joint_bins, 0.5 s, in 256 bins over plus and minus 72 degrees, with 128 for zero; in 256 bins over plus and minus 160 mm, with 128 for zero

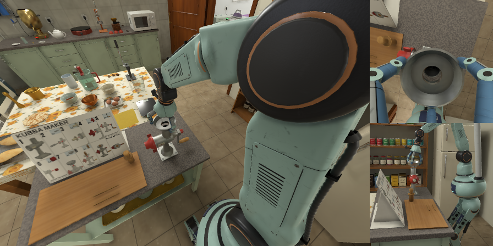R joints -7 6 111 4 44 112, 454 67 278, 21 8 -97, -30 -94 -15, 98, tips 0 -58 147, 48 29 147, -49 29 147. Torso joints 282. Base. Camera 42 173 731, 59 -31 -75, -47 -88 0

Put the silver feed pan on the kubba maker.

128 130 130 128 124 128 149 128 128 128 128 128 128 128 127 129 128 128 128 128
